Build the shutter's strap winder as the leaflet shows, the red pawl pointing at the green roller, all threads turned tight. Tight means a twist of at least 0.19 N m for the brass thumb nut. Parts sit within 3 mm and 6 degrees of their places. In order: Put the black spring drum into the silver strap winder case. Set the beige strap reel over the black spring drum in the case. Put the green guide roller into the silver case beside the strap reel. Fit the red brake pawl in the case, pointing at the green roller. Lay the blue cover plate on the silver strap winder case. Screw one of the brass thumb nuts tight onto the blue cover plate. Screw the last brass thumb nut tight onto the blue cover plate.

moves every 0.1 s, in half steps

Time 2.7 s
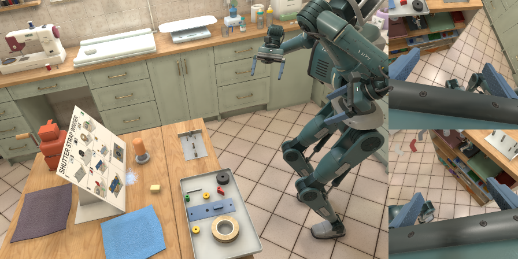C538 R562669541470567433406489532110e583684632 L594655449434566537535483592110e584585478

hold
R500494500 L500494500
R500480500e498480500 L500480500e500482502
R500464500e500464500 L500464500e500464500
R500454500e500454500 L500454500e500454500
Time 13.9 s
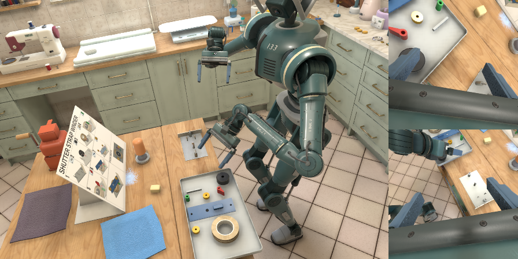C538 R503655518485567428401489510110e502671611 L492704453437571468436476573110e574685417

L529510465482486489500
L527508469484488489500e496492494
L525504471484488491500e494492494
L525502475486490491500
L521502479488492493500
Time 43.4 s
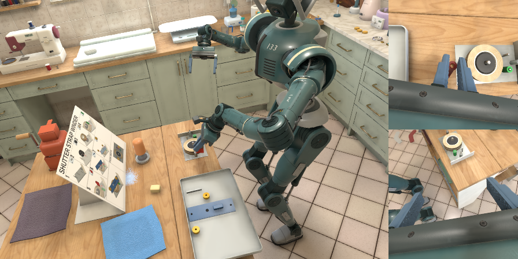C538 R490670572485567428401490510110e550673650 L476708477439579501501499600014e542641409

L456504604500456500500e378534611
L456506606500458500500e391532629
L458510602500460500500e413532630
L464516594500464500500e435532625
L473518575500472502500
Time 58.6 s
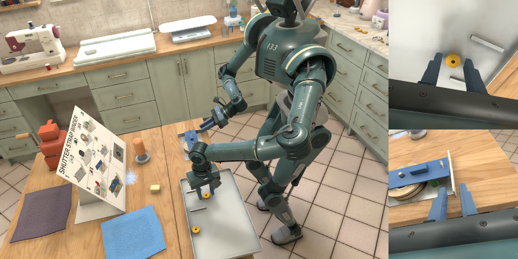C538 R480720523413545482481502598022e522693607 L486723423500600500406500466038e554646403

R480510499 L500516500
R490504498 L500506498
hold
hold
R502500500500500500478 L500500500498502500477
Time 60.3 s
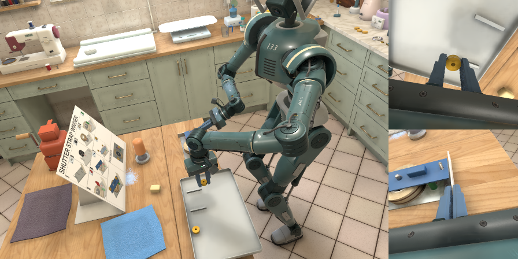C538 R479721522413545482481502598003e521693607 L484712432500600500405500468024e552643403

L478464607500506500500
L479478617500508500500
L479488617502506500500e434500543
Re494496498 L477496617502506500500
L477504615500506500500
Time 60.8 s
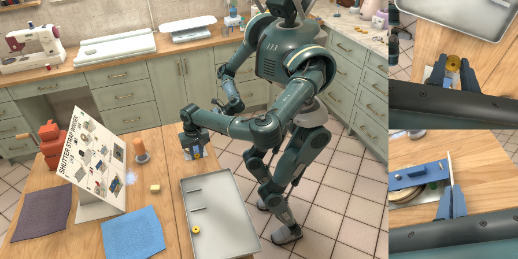C538 R479721522413545482481502598003e521693607 L478708463500600500404500474024e536643414

L480512605500506500500
L486518589
L490524560502502500500
L493526536
L497516516500502502500
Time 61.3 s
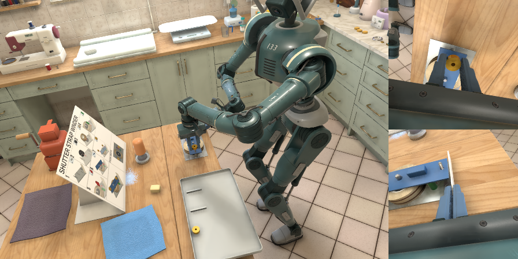C538 R479721522413545482481502598003e520692607 L475714481500600500403501476024e525647426

hold
L500500500500500500500
hold
hold
L500502500500494500500
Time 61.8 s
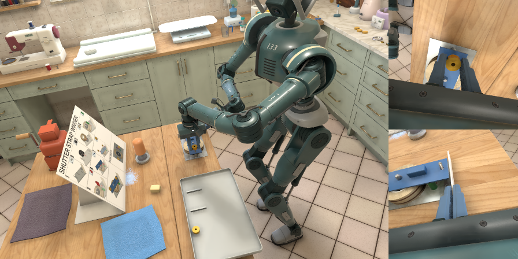C538 R479721522413545482481502598003e520692607 L475714481500600500403500476024e525648427

L502504500500486500500
L502508500500482500500
L500512498500480500500
L498516498500482500500
L500516500500484500500
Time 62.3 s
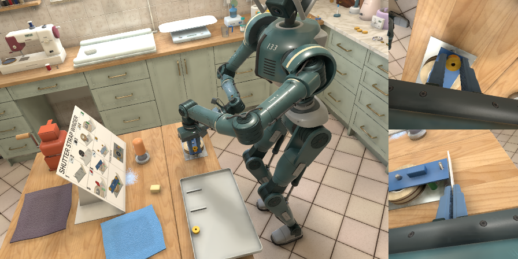C538 R479721522413545482481502598003e520692607 L475717481500600500408500461024e525649427

L500510500500488500500
hold
hold
L500502500500550500500
L500502500500600500500
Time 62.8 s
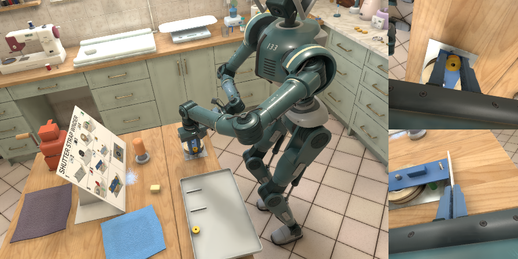C538 R479721522413545482481502598003e520692607 L475717481500600500402500481024e525650427

L498502500500620500500
L498502500500620500500
L498502500500622500500
L500502500500622500500e494484502
L500502500500622500500
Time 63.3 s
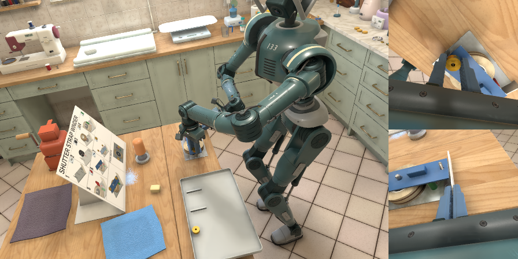C538 R479721522413545482481502598003e520692607 L475718481501600500440500580024e524647427

L500502500500622500500
L500502500500620500500
L500502500500622500500
L500502500500618500500
L500502500500620502500
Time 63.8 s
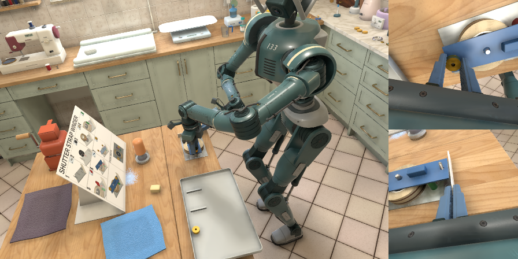C538 R479721522413545482481502598003e520692607 L475718482501600500545499589024e524645428

L502502500500620500500
L502502500500622500500
L502502500500620500500
L502502500500620500500e496488502
L502502500500622500500
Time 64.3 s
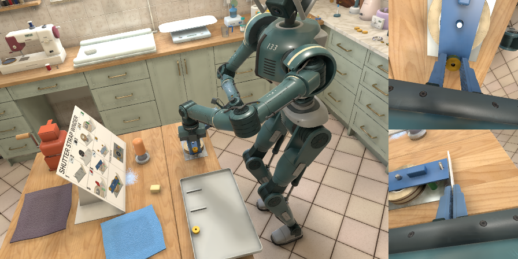C538 R479721522413545482481502598003e520692607 L475718482501600500600499498024e523643428

L502502498500622500500
L502502498500620500500
L502502498500622500500
L500502498500622500500
L500500498500620500500
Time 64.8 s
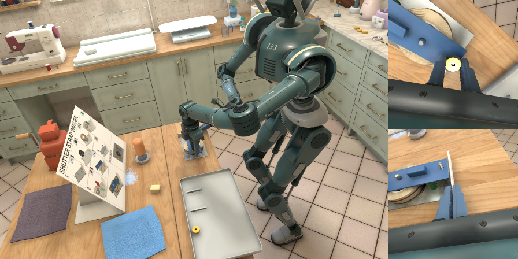C538 R479721522413545482481502598003e520692607 L476718482501600500542500409024e523642428

L500500498500620500500
L500500498500620500500
L500500498500620500500e498492500
L500500498500614500500
L500500498500572500500
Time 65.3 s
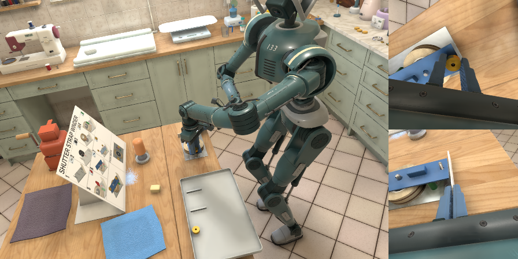C538 R479721522413545482481502598003e520693607 L476718481501600500442501418024e523640428

hold
hold
L500500498500500500500
hold
L500500498500498500510
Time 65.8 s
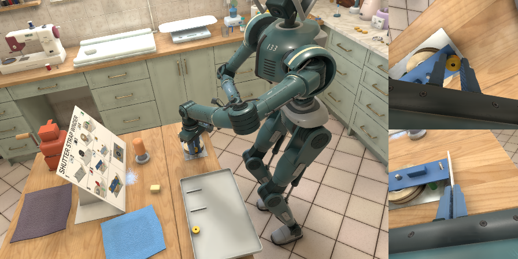C538 R479721522413545482481502598003e520693607 L476718481501600500438501422024e523640428

L500500498500498500507
hold
hold
L500500502500492500500
L500500502500450500500
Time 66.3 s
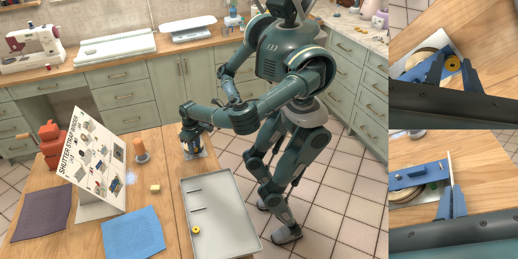C538 R479721522413545482481502598003e520693607 L476718481501600500440501420031e523640428

L500500502500406500500
L500500500500384500500
L500500500500380500500e500496500
L498500500500380500500
L498498500500380500500
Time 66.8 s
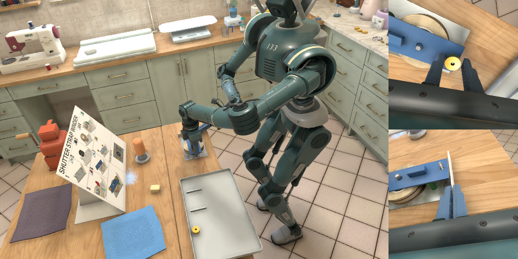C538 R479721522413545482481502598003e520692607 L475718481501600500546500411031e523640428

L500500500500378500500
L500500500500378500500
L500500500500378500500
L500500500500378500500
L500500500500380500500
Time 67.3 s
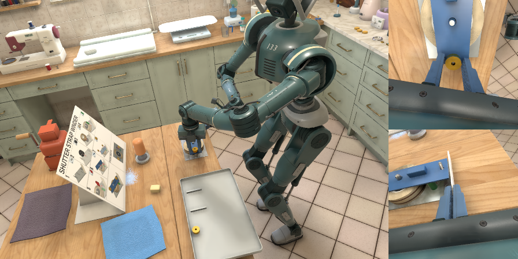C538 R479721522413545482481502598003e520693607 L475718481501600500600499503031e523643428

L500500500500380500500
L500498500500378500500
L500498500500378500500e500500500
L500500500500380500500
L500500502500380500500
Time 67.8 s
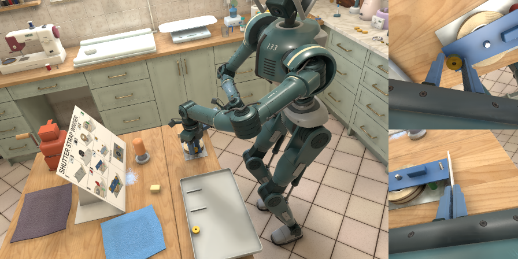C538 R479721522413545482481502598003e520692607 L475717481501600501540499591031e524644427

L500500502500378500500
L500500500500380500500
L500500500500378500500
L500500500500378500500
L500500500500380500500
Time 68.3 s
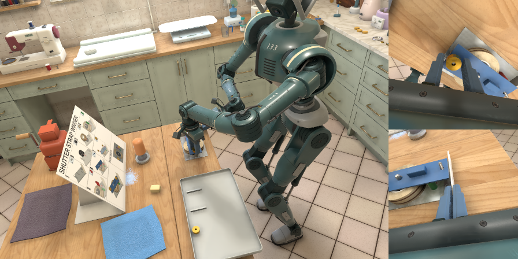C538 R479721522413545482481502598003e520692607 L475717481500600501435500576031e524647427

L500500500500386500484e498500502
L500500500500428498500
hold
L500498500500496500500
L500498500498508500500
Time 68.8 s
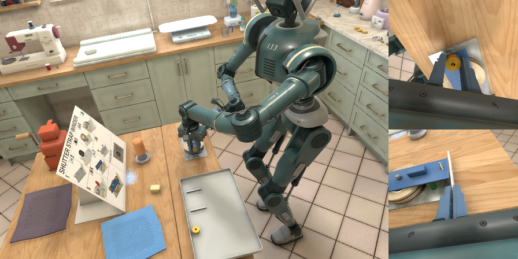C538 R479721522413545482481502598003e520692607 L475717481500600501409500542024e524647427

L500498500498550500500
L500500500500596500500
L500500500500616500500
L500500500500622500500
L500500500500620500500
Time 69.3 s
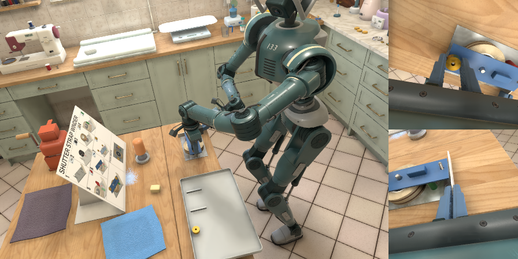C538 R479721522413545482481502598003e520692607 L475717481501600500479500598024e524646427

L500500498500620500500
L500500498500620500500
L500500498500622500500
L500500498500620500500
L500500498500620500500
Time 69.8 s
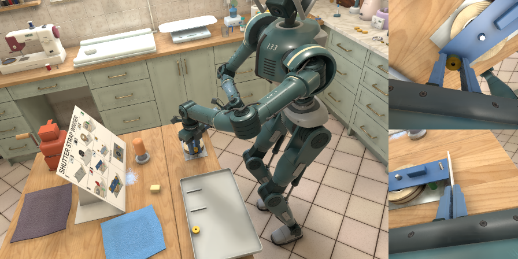C538 R479721522413545482481502598003e520692607 L475717482501600500571499570024e524644428

L500500498500622500500e498488500
L500500498500622500500
L500500498500620500500
L500500498500622500500
L498500498500622500500
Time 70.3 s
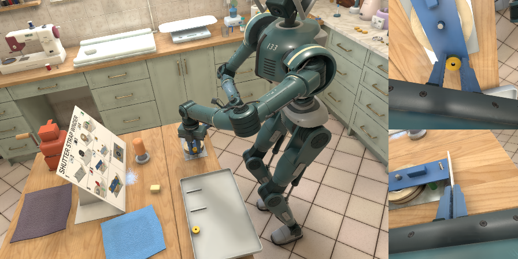C538 R479721522413545482481502598003e520692607 L476718482501600500590500456024e523642428

L498500498500620500500
L498500498500620500500
L498500498500620500500
L498500498500622500500e498486500
L498500498500622502500
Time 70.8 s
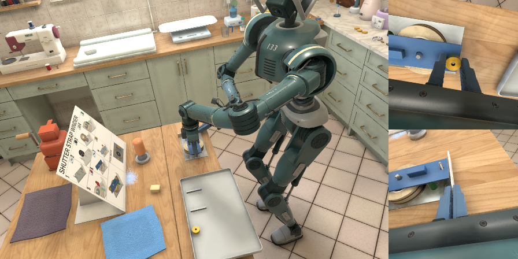C538 R479721522413545482481502598003e520693607 L476718482501600500499500400024e523641428

L498500498500620502500
L498500498500612500500
L498500498500572500500
hold
hold
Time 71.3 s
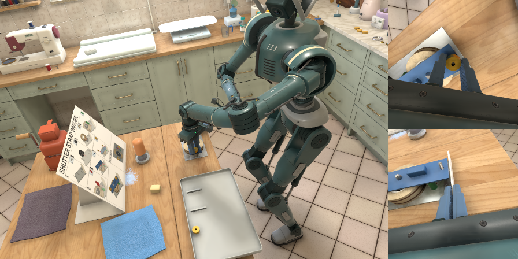C538 R479721522413545482481502598003e520693607 L475718481501600500438501421024e522640428

hold
L500500500500500500510
L500500500500500500506
hold
L500500500
L500500500500472500500
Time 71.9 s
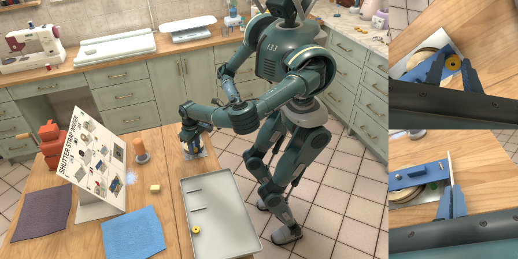C538 R479721522413545482481502598003e520693607 L475718481501600500438501422030e522640428

L500500500500424500500
L500500500500392500500
L500500500500382500500
L500500500500378500500
L500498500500378500500
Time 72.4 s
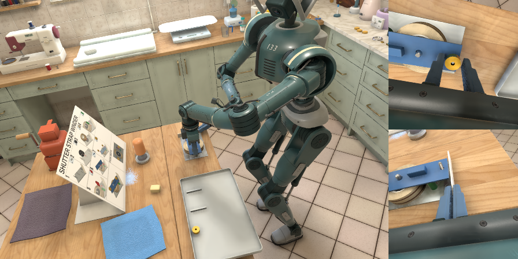C538 R479721522413545482481502598003e520693607 L475718481500600500525500403030e523641428

L500498500500378500500e500498500
L500500500500382500500
L500500500500380500500
L500502500500380500500
L500500500500380500500
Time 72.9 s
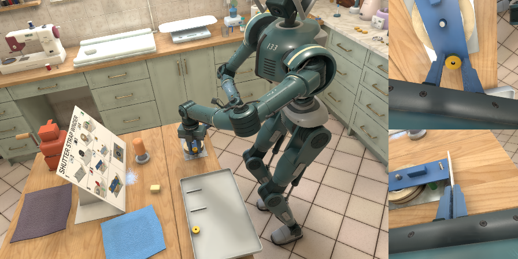C538 R479721522413545482481502598003e520692607 L475717481501600500598500480030e523642428

L500500500500378500500
L500500500500378500500
L500500502500380500500e500500500
L500500502500378500500
L500498502500378500500
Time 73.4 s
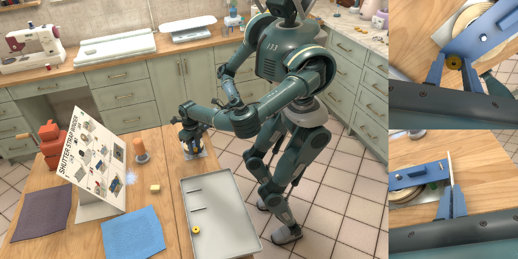C538 R479721522413545482481502598003e520692607 L475717481501600500560499580030e523644428

L500498500500380500500
L500500500500380500500
L500500500500378500500
L500500500500380500500
L502500500500378500500
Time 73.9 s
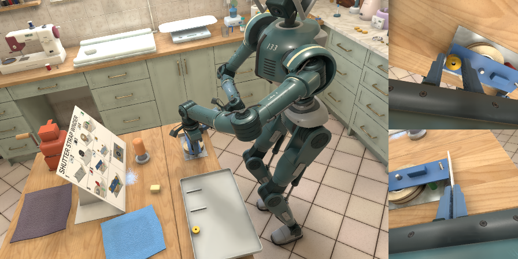C538 R479721522413545482481502598003e520692607 L475717481500600501453500589030e524646427

L500500500500380500500e500502500
L500500500500404500484
L500500500500452500500
L500500500
hold
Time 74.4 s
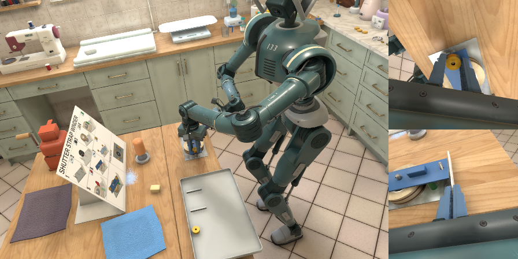C538 R479721522413545482481502598003e520693607 L475717481500600501409500542024e524647427

L500500500500528500500
L500500500500576500500
L500500500498608500500
L500500500498620500500
L500500500500622500500
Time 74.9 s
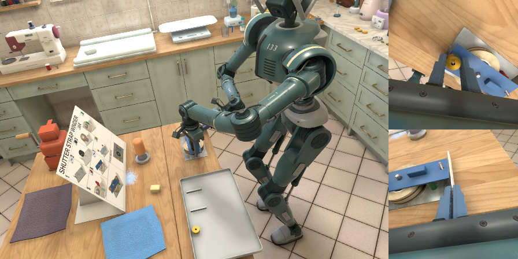C538 R479721522413545482481502598003e520693607 L475717481500600500457500590024e524646427

L500500498500622500500
L500500498500620500500
L500500498500620500500
L500500498500620500500e496486502
L500500498500622500500
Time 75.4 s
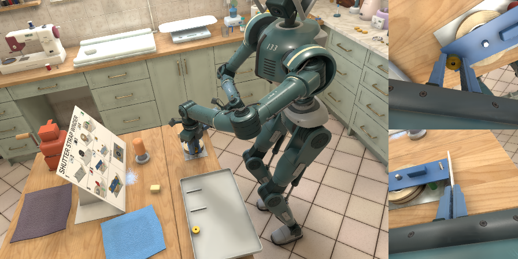C538 R479721522413545482481502598003e520692607 L475717482501600501563499578024e524644428

L500500498500622500500
L500500498500620500500
L500500498500622500500
L500500498500620500500
L500500498500620502500
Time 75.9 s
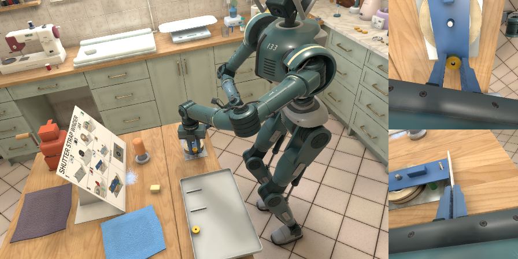C538 R479721522413545482481502598003e520692607 L475717482501600501597499477024e523642428

L500500498500622502500
L500500498498622500500
L500500498498620500500
L500500498500620500500e498486500
L500500498500620500500
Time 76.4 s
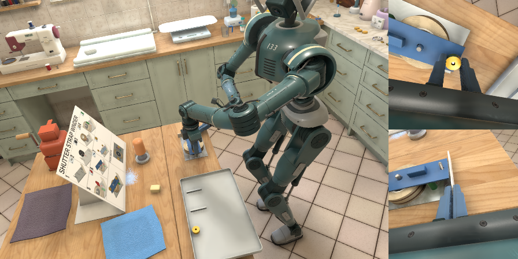C538 R479721522413545482481502598003e520692607 L475717482501600500522500402024e523641428

L500500498500622500500
L500500498500622500500
L500500498500594500500
L500500498500546500500
hold
